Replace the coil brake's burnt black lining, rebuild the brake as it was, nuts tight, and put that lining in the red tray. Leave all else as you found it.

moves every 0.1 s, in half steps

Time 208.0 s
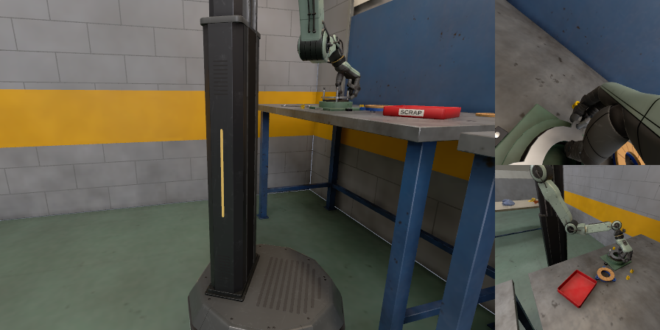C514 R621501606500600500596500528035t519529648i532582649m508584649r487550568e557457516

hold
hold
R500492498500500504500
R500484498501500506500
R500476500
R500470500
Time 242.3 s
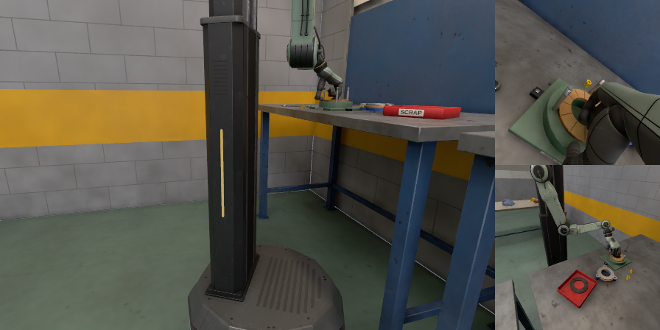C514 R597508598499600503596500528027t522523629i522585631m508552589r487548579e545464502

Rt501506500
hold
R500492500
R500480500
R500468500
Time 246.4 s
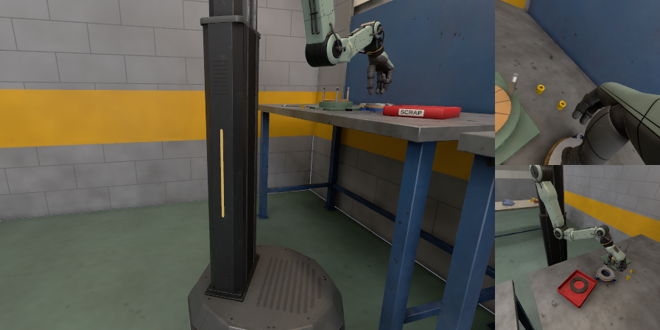C514 R645496573502600503580497559054t520519649i530593650m509593650r487548580e561464494

R553530470500492498500
R540524477500494498500
R528516485502494498500
R515508492
R504502498500500498500
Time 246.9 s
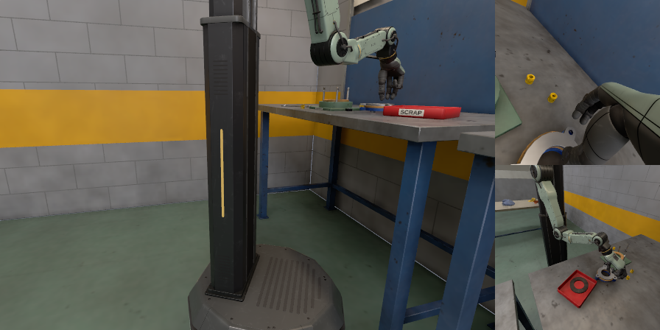C514 R654501568503600504577495563054t520520649i530593650m509593650r487548580e565463492

hold
hold
R500512500
R500526500
R500528500
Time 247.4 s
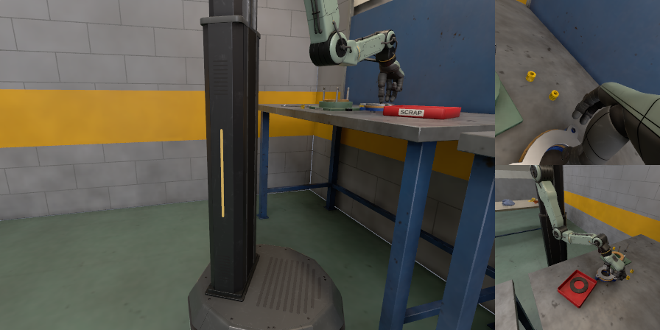C514 R654504568503600503577495563054t520520649i530593650m509593650r487548580e564463492

R500522500
R500518500
R500518498
R500512500
hold
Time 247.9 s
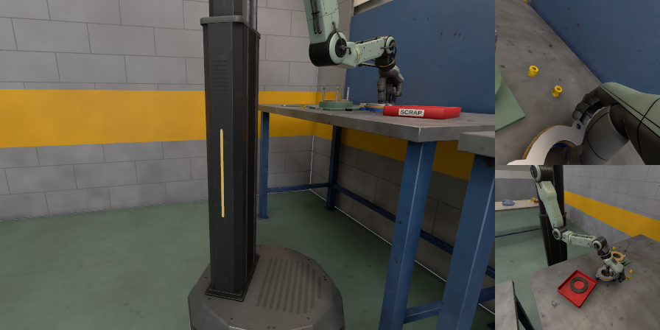C514 R654508568504600503577495563054t520520649i530593650m509593650r487548580e564464492

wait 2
Rt500503500i500496499m500496500
Rt500505500i500494499m500495500
Ri500495500m500495500
Rt500504500i500496500m500495500
Rt500504500i500496500m499500500
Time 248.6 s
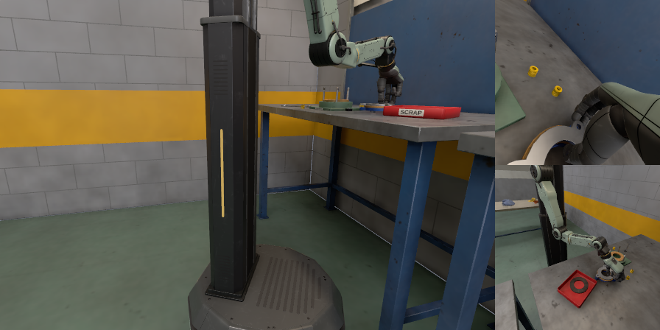C514 R654508568504600503577495563044t520524649i530587650m509588650r487548580e563464492

Ri500495500
Rt500504500i500499500m500501500
Rt500506499i500498500m500496499
Rt502521495i499491498m500489497r500500497
Rt503534489i498483495m499482494r500500496
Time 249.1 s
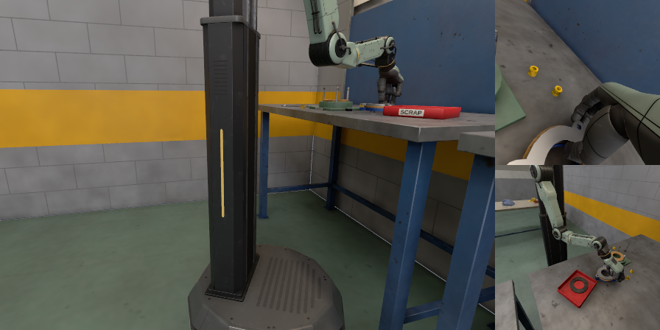C514 R654509568504600503577495563037t520529648i531584650m508587650r487549578e563464492

Rt504535488i498483495m499482494
R500498500i498483495m500482494r500500497
R500496500500502500500t504535487i498483495m500481493r500500497
R500492500498502502500r500500497
R500488500496500502500t503532489i498485496m500482494r500501497
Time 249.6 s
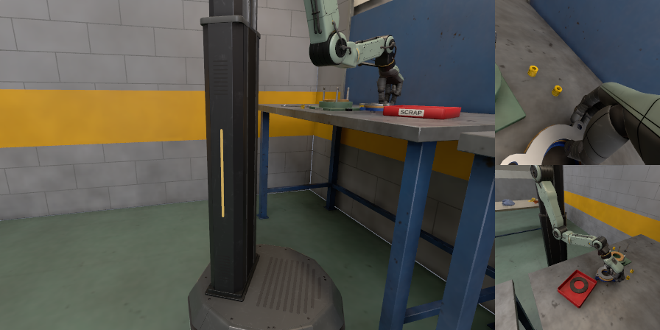C514 R654508568503600502578497563035t521530648i531582649m507586649r487549573e564463492

R502486502496500504500t502526492i498488497m500486495r500501497
R502486502496500504500t502530490i498486496m500484495r500501497
R502486500496500504500t502534488i498485496m500483494r500501497
R500490500496500504500t502536487i497484495m500482494r500501497
Rr500501498
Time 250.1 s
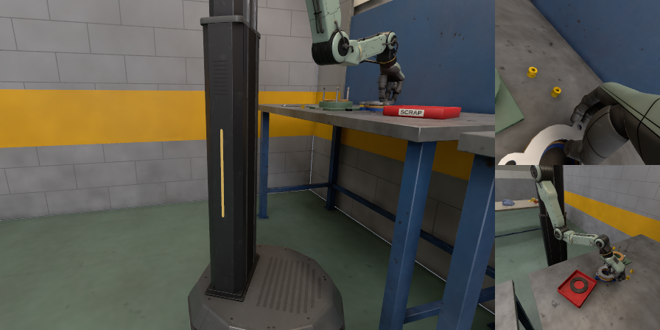C514 R654506568500600500578500563035t521530648i531582649m507586649r487550568e566462494

Rr500501499
Rm501482494
hold
R498490500
R498478500
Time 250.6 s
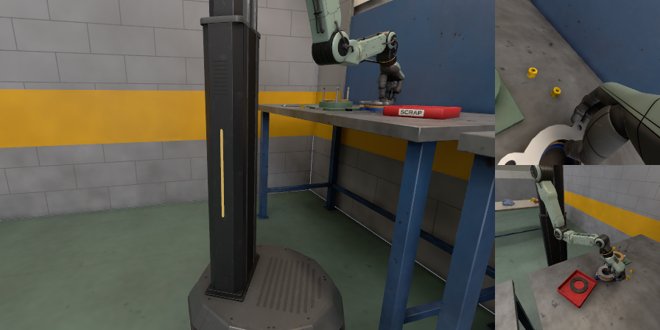C514 R654505568500600500578500563035t521530648i530582649m507586649r487551568e566462494

R496466502498504502500
R493452509498508502500
R480448522498512502500t501536486
R464452540498514502500
R450458554498514504500
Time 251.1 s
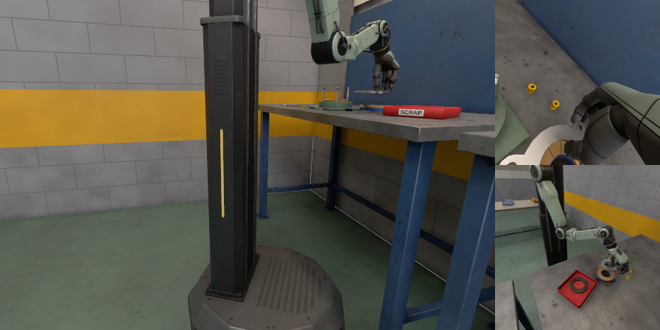C514 R649494573499600500583501556035t520530648i530582649m507586649r487551568e566461498

R443460563498514504500
R441460567498516502500
R439462569498516502500
R439464567498516502500
R441464565498516504500
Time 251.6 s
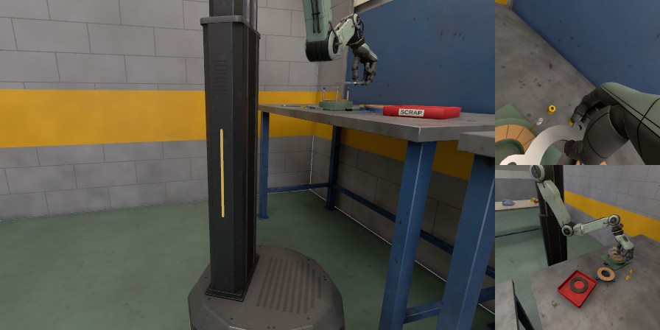C514 R631484594498600499591502541035t520530648i530582649m507586649r487551568e563458509

R444470561498514504500
R454484554500514502500
R466504538500512504500
R482520518498510504500
R493524507
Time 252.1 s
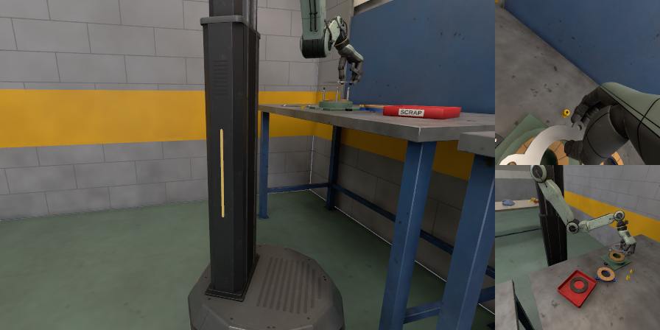C514 R621484604497600499595504530035t520530648i530582649m507586649r487551568e560454519

R498522500500502502500
R500512498
R500502498
Rt501536487i498484496
hold
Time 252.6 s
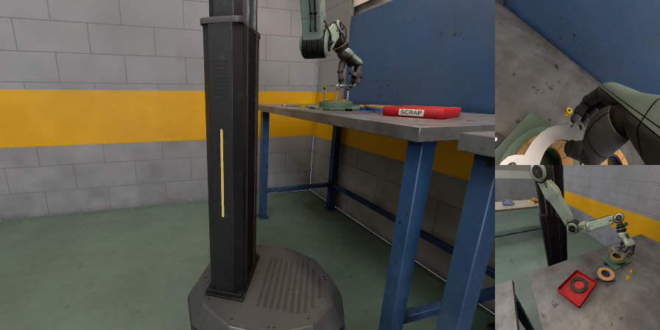C514 R621487604497600499596504529035t520530648i531582649m507586649r487551568e559455518

hold
R500496500500502502500
R500498500498504502500
R500498500498504502500
R500498500498504502500
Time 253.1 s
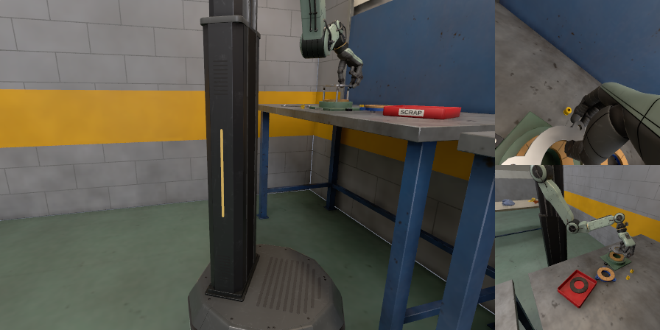C514 R621488605496600499596504527035t519530648i531582649m507586649r487551568e559454519

R500500500
R500502500500502502500
R500504498
R500504498
R500506498
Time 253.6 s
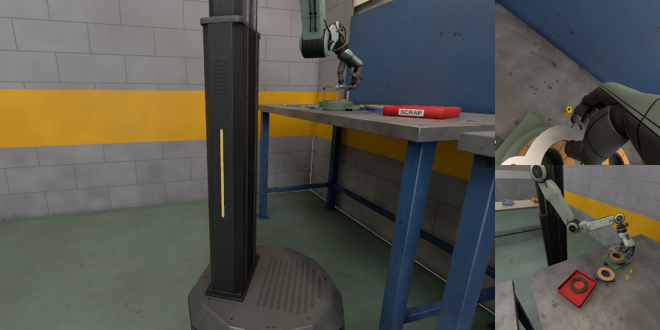C514 R621489605496600499597504526035t519530648i531582649m507586649r487551568e559454519

R500510498
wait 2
R500504498
R500498498
R500492500
R500488500
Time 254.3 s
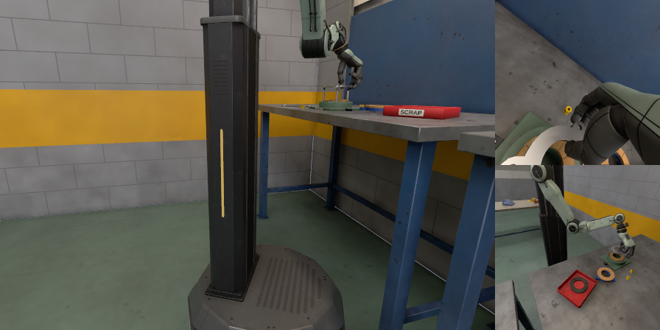C514 R622488605496600499597504525035t519530648i531581649m507586649r487551568e559454519

R498488500
hold
R500494498
hold
hold
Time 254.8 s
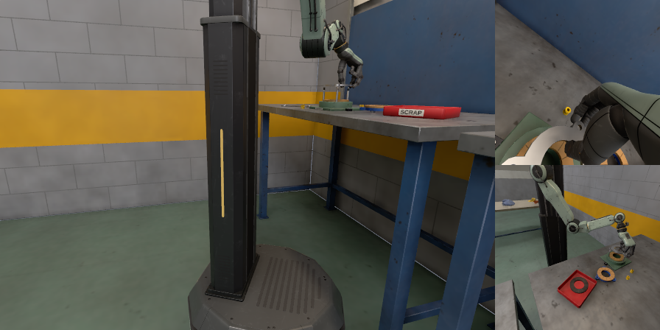C514 R621487605496600499597504526035t519530648i531582649m507586649r487551568e560454519

hold
hold
R498498500500502502500
R498500500
R500502500500502502500
R500504500
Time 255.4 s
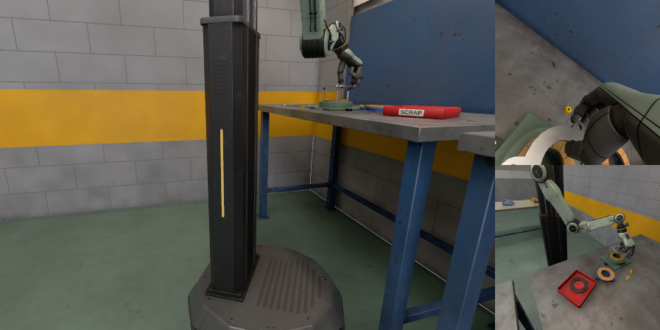C514 R621488605496600499597504524035t519530648i531582649m507586649r487551568e559454519

R500504498
R498506498
R498508498
hold
R500508498
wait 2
R500502498
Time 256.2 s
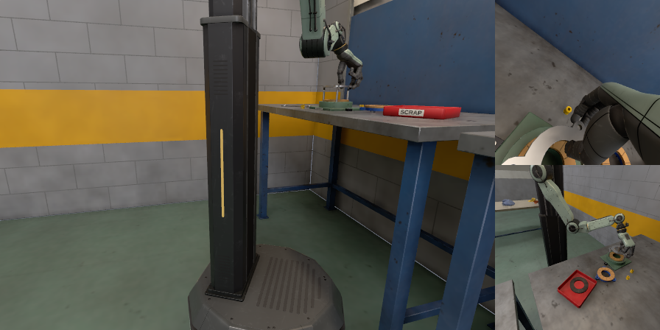C514 R621489605496600500597504524035t519530648i531581649m507586649r487551568e559454519

R500496500
R500492500
R500486500t503536486m501483494
hold
hold
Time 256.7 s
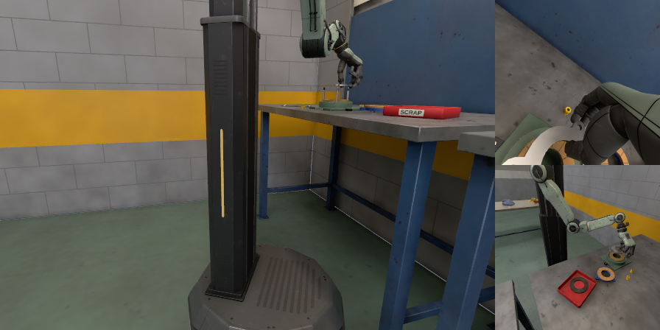C514 R621487605496600499597504524035t519530648i531582649m508586649r487551568e559454519

hold
hold
R500498498500502500500
R500500498
R498502498502502502500
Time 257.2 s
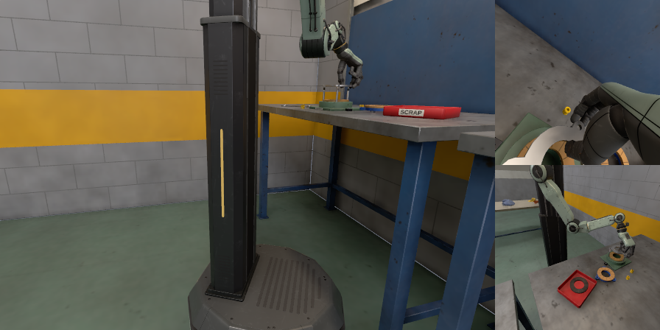C514 R621488605497600500597504523035t519530648i531582649m508586649r487551568e559454519

R500502498
R500502498
R500504500
R500506500
R500508500
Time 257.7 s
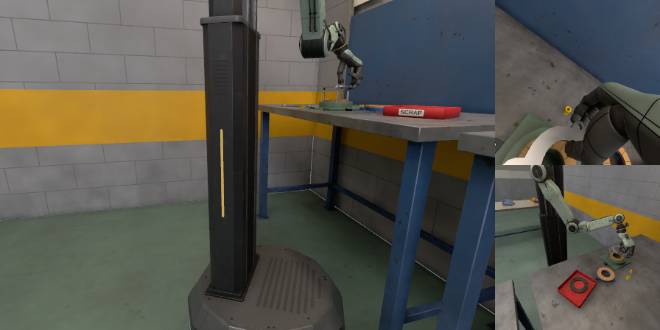C514 R621489605496600501597503523035t519530648i531582649m508586649r487551568e559454519

hold
R500508498t504536487i497484495m499483495
hold
hold
R500502498
R500496498
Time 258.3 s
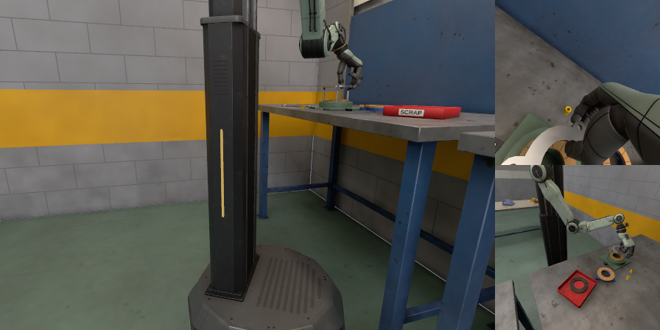C514 R621489605496600501597503523035t519530648i530582649m507586649r487551568e559455519

R500490500
R500486500
R500488500500500500500
hold
hold
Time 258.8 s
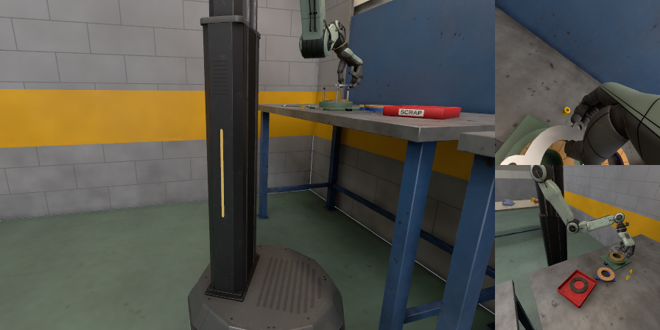C514 R621487605497600500597503523035t520530648i530582649m507586649r487551568e559454519

R498496500498498502500
hold
R498498500500496502500
hold
R500500498500498502500
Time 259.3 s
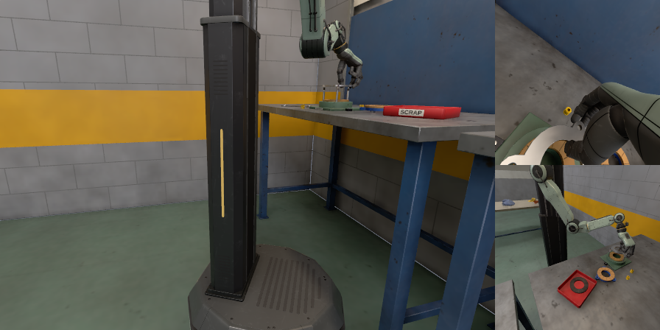C514 R621488605497600500597503525035t520530648i530582649m507586649r487551568e559455519

R500502498
R500504498
R500504500
R500504500
R500508500
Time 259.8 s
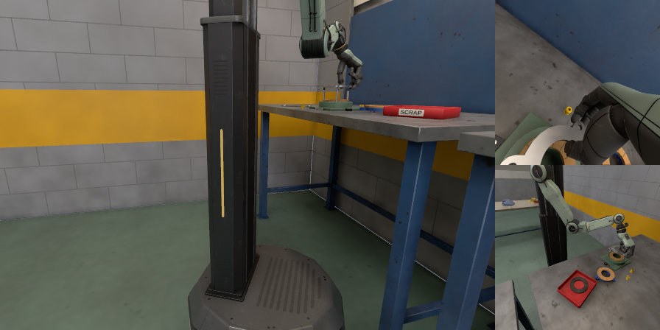C514 R621489605496600500597503526035t520530648i530582649m507586649r487551568e559455518

hold
hold
R500500498
R500494498
R500490500500498502500
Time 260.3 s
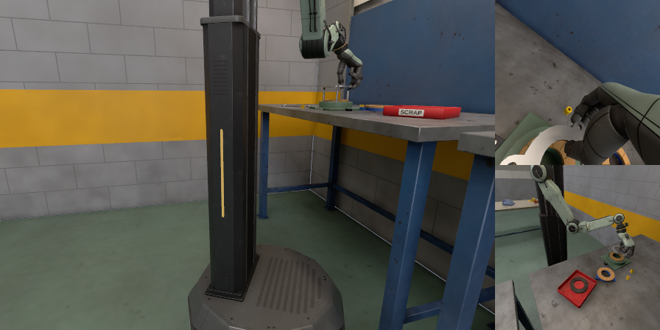C514 R621488605496600500597504526035t520530648i530582649m507586649r487551568e559455518

R498488502500496502500
R498490502500494502500
R498494502500492500500
R498496502500492500500
R498494502502492502500
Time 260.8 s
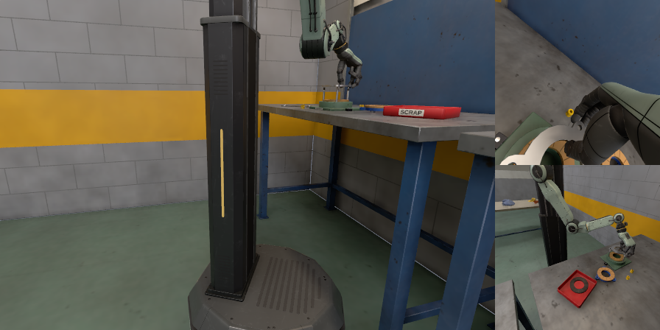C514 R621487606497600500595503532035t520530648i530582649m507586649r487551568e559455518

R498494502502494502500
R498496502500494502500
hold
hold
R500496500500498500500
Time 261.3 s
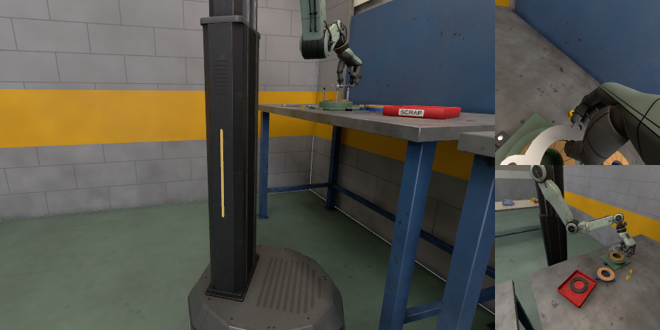C514 R621487606496600500593503535035t520530648i530582649m507586649r487551568e559455517

R500496500498498500500
R500500498
R500502498
R500504498
R500504500
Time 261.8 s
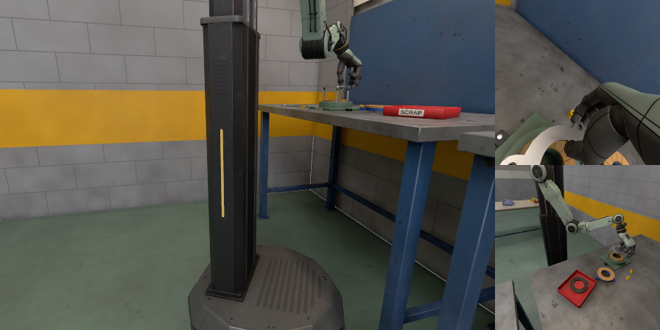C514 R621489606497600500593503536035t520530648i530582649m507586649r487551568e559455517

R500504498
R498502498
hold
R500498500
hold
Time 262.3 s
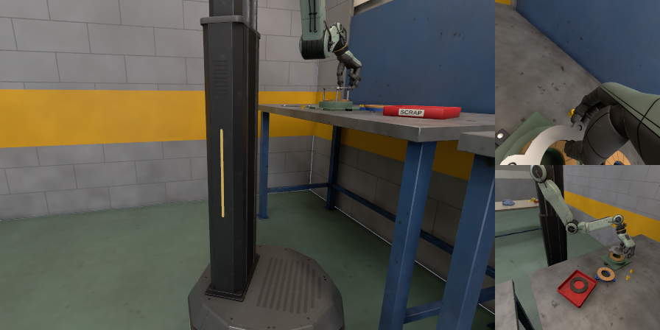C514 R621490606497600500593503536035t520530648i530582649m507586649r487551568e559456517

hold
R500500500
R498504500
R498508498
R500512498
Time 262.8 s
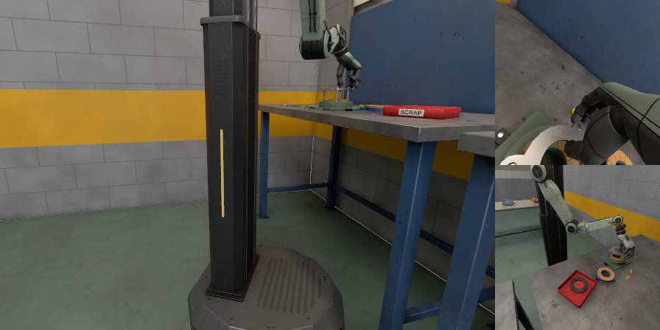C514 R621492606497600500593503536035t520530648i530582649m507586649r487551568e559456517

R500516498
R500520498
R500524500
R500526500
R500522500t502537486m501483495
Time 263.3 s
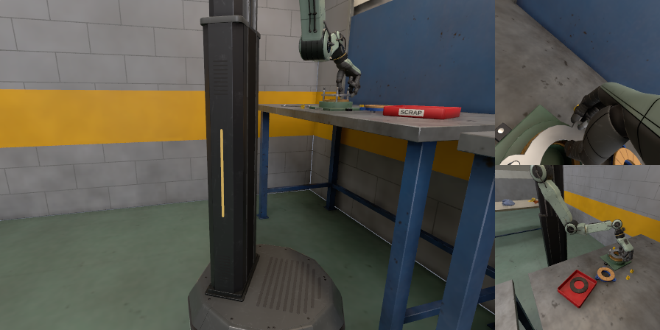C514 R621499606497600500593503536035t520530648i530582649m507586649r487551568e558456515

R498518498
R500512498
R500510498
hold
hold
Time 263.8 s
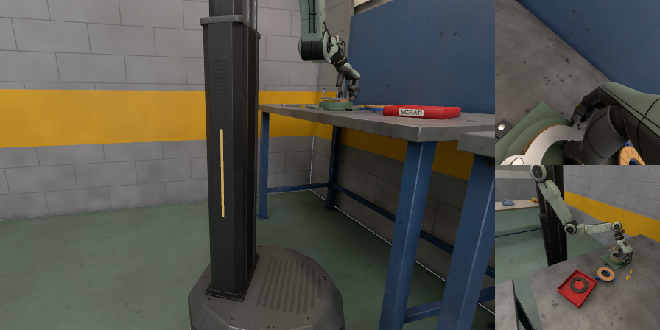C514 R621503606497600500593503536035t520530648i530582649m508586649r487551568e558457515

R500496500
hold
R500498500500500500500t502528491i498487496m500487496
Rt500510498i499496499m500495499
Rt500499500i500501500m500501500
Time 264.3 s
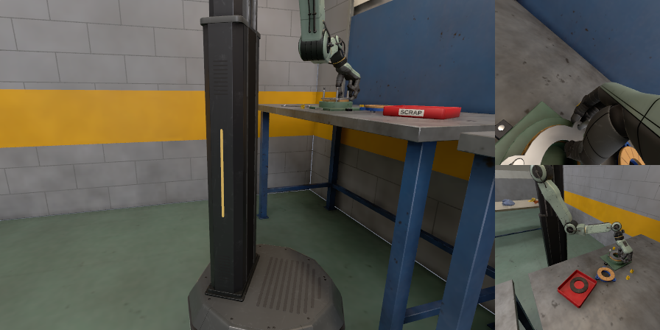C514 R621503606498600500593502536036t520529648i530582649m508586649r487551568e558457515

hold
Ri500501500m500501500
Rt500500499
Rt500498500i500503500m500502500
Rt500492500i500508500m500507500r500499503
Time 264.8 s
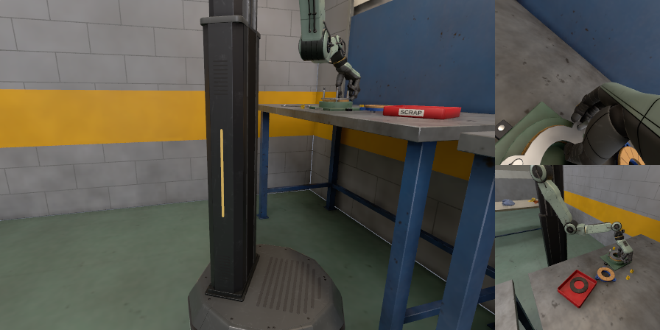C514 R621503606497600500593503536043t519526648i530585649m508590650r487551568e558457515

Rt500492501i500509501m500508500r500498507
Rt500495501i500505501m500504500r500497508
R500498498t500499500m500499500r500499507
R500484498t500501500i500499500m500497500r500500505
R498470500m500497500
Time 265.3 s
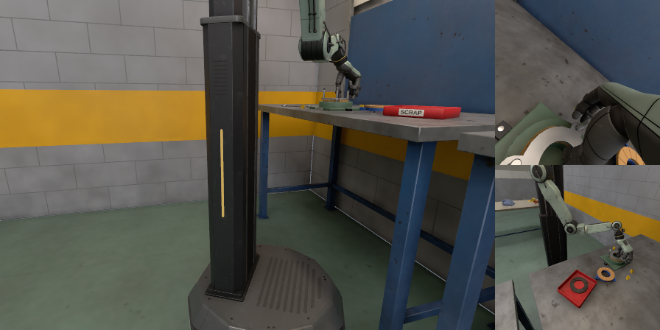C514 R621500606497600500593503536054t519520649i530592650m508594650r487549578e558457515

R498456500r500500502
R500446500
R502440500
R502442498500498500500
R504446485500494500500
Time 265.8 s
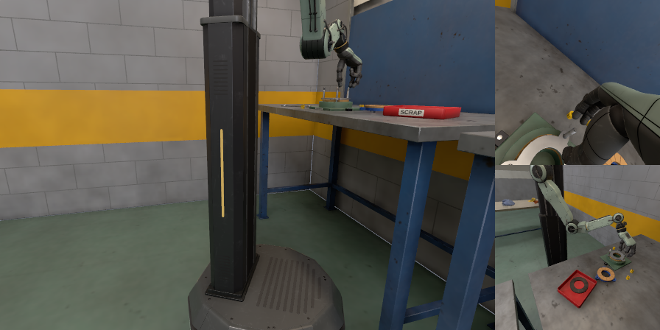C514 R621485606497600500593502537053t519520649i530592650m508592650r487549579e559455517

R508454467500488500500
R513488440500486498500
R519522419500486498500
R520538409500486500500
R522540409500486500500
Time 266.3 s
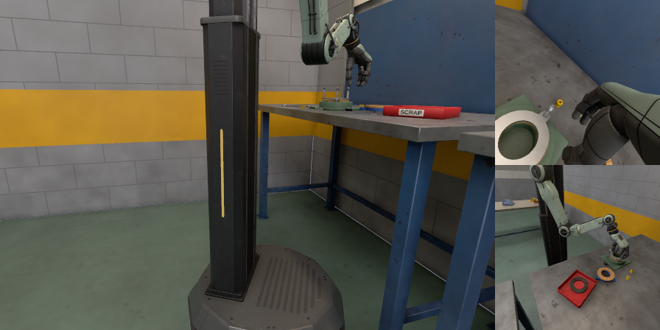C514 R626487586499600500587501549053t519520649i530592650m508592650r487549579e558462504

R522542411500486498500
R522542411500488498500
R520540411500488500500
R521538415500488500500
R518534426498490498500
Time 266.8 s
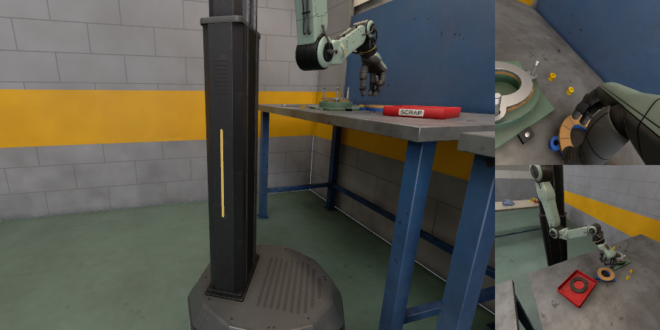C514 R632498562500600501580500560053t519520649i530592650m508592650r487549579e551467485

R515528440498490498500
R513522454500492500500
R508516465500496500500
R504508481
hold
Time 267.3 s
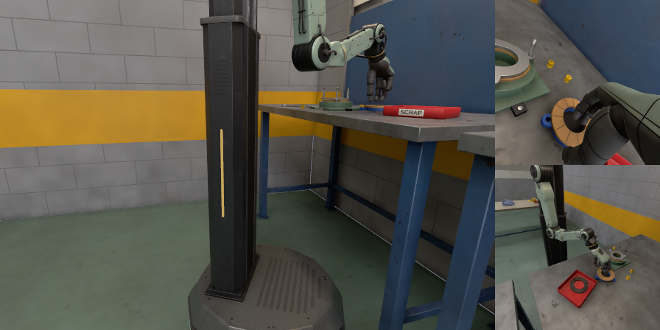C514 R634502552500600500577500564053t519520649i530592650m508592650r487549579e548469479

hold
R500500500
R500502500t500501500i500498500m500498500
R500512500t500505500i500495500m500495500
R500524500i500495500
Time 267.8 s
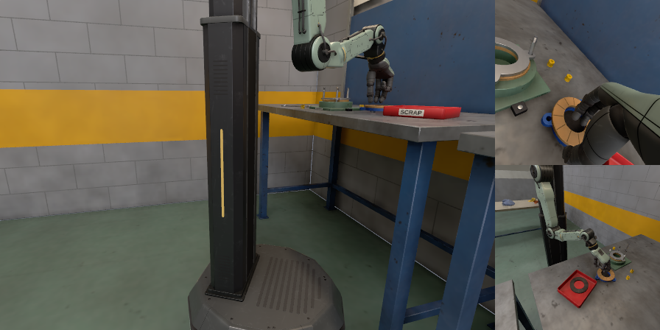C514 R634504552500600500577500564047t519523649i530589650m508589650r487549579e548469479

R500526500t500504500i500496500m500496500
R500522500t500504499i500497499
R500520500t501515497i500492498m500493498r500500498
R500518500t500501500i501500500m500499500r500500501
Rt500506499i500497500m500496499r500500499
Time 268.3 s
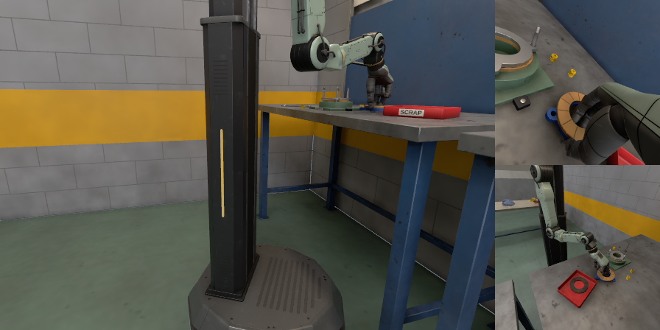C514 R634510552500600500577500564030t520533647i531582649m508583649r487549579e547469479

R500504500t499493502i500504501m500503501r500500501
Rt500495501
hold
Rt500502500i500499500m500499500
Rt500506500i500495500m500495500
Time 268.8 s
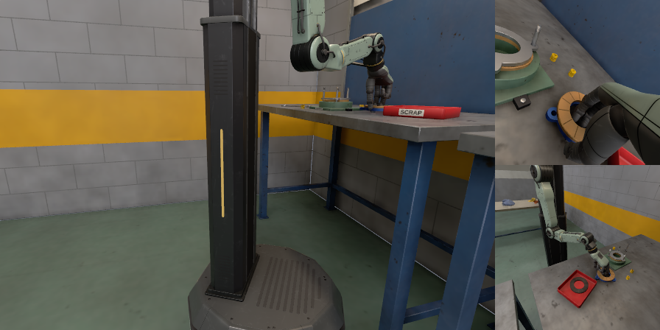C514 R634510552500600500577500564037t519528649i531584650m508585650r487549579e547469478

hold
Rt500505500i500495500m500496500
Rt500504500i500495500m500495500
Rt500504500i500498500
Rt500507498i499497499m500497499
Rt502522493i499490497m500492496r500500497
Rt504535486i498483494m499485493
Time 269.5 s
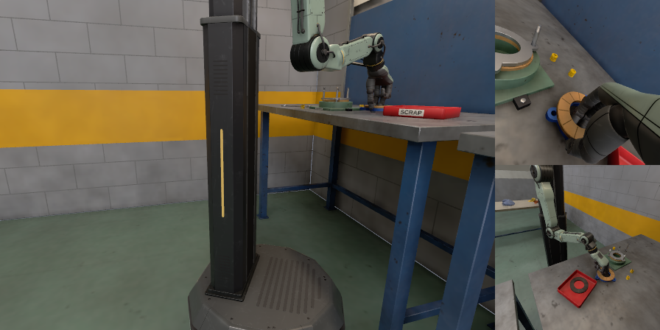C514 R634510552500600500577500564025t519535648i530579650m508579650r487549579e546469478

Rt504537484i498481493m499483492r500500496
Rt504537484i497480493m499481492r500500497
R500496500502500498500t504537485r500500497
R498492500r500500497
R498490500502500498500r500501497
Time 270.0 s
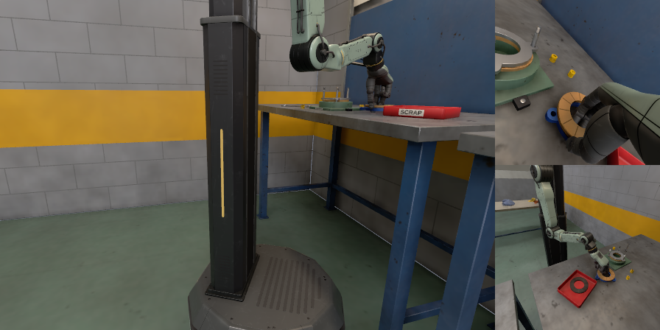C514 R634510553501600501577499564023t519537648i529578649m508578649r487549573e546469478

R500490500502500496500
Rr500501497
R500496498
Rr500501497
R500498500
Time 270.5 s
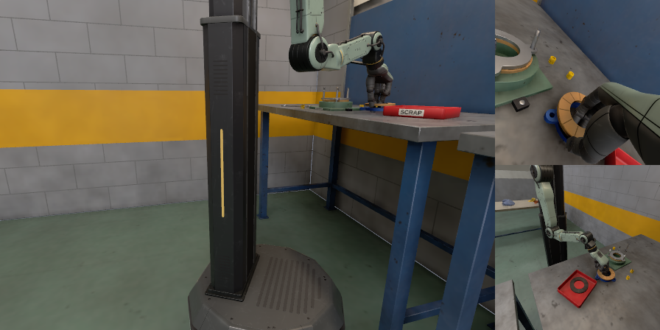C514 R634508552503600501577497564023t519537648i529578649m508578649r487550569e545469478

R500496500
R500486500
R498476502502502500500
R495464507502506500500
R488456515500508500500
